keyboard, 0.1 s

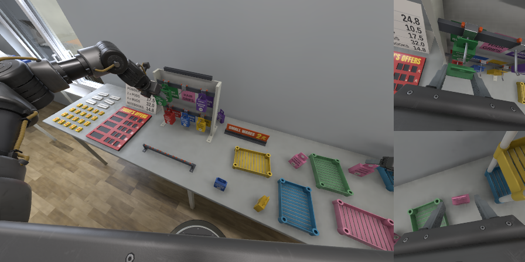R 850 565 278, 27 82 51, 88 0 -47, 69. L -200 402 597, 23 82 53, 92 0 -40, 53. Base. Camera 691, 0 76 65, 100 0 0

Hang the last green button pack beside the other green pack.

R> d1 f4 w1 L> d1 w2 x3
